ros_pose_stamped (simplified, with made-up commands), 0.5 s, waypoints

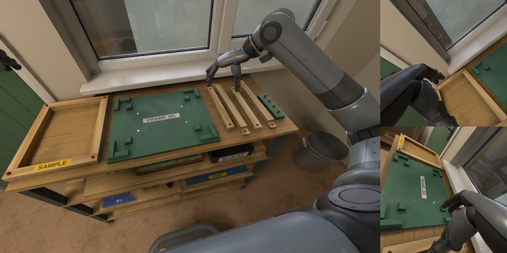R 552 -249 167, 1 0 -100, 60 80 0, 88, tips 17 -6 124, 28 98 125, 6 99 125, -17 99 121. L 511 327 305, 0 0 -100, -100 0 0, 96, tips 17 13 122, 29 -106 123, 6 -107 125, -18 -107 121. Base. Head -14 50. Camera 125 -18 488, 62 -15 -77, -24 -97 0
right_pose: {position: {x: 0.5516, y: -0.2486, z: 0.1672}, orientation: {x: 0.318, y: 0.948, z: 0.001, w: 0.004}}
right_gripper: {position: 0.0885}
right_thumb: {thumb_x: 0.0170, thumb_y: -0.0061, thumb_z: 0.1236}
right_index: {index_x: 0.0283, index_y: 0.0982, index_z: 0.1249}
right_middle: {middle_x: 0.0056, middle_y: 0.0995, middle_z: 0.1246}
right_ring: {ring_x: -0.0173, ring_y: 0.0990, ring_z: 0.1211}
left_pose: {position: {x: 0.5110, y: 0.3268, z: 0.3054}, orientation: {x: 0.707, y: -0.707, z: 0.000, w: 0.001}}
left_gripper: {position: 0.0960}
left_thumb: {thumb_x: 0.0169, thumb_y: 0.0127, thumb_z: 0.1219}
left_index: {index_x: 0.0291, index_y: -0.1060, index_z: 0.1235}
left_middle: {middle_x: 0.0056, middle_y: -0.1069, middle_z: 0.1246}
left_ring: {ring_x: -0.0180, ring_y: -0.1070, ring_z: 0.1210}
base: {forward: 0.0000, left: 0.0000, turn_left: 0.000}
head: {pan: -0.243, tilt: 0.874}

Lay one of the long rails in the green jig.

right_pose: {position: {x: 0.5725, y: -0.3303, z: 0.1503}, orientation: {x: 0.197, y: 0.980, z: 0.003, w: 0.004}}
right_gripper: {position: 0.0462}
right_thumb: {thumb_x: 0.0171, thumb_y: 0.0157, thumb_z: 0.1238}
right_index: {index_x: 0.0262, index_y: 0.0751, index_z: 0.1248}
right_middle: {middle_x: 0.0056, middle_y: 0.0760, middle_z: 0.1246}
right_ring: {ring_x: -0.0152, ring_y: 0.0754, ring_z: 0.1211}
left_pose: {position: {x: 0.5112, y: 0.3267, z: 0.3053}, orientation: {x: 0.707, y: -0.707, z: 0.000, w: 0.000}}
